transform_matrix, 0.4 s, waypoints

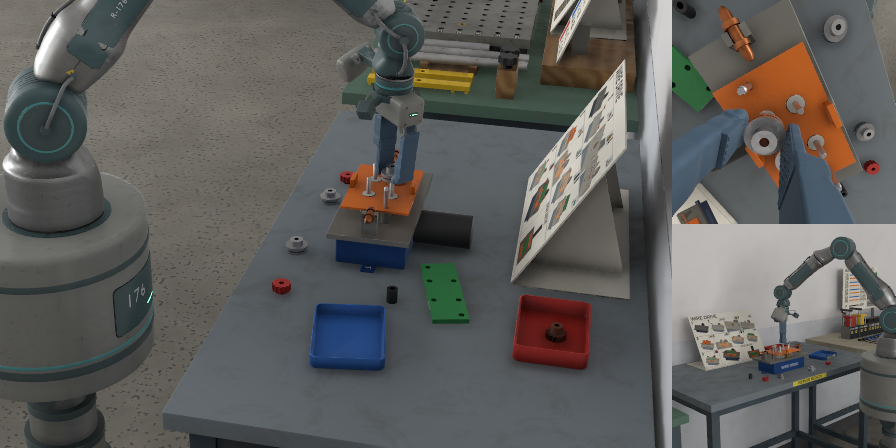R 521 258 144, -5 5 -100, -73 68 7, 36. Base. Camera 867 -1450 941, -22 86 -46, 97 25 2
matrix: -0.677 -0.734 -0.050 0.521 -0.736 0.676 0.049 0.258 -0.002 0.070 -0.998 0.144; gripper: 0.036
base: 0.000 0.000 0.000

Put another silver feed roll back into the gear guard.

matrix: -0.674 -0.737 -0.055 0.520 -0.739 0.672 0.043 0.258 0.006 0.069 -0.998 0.143; gripper: 0.027
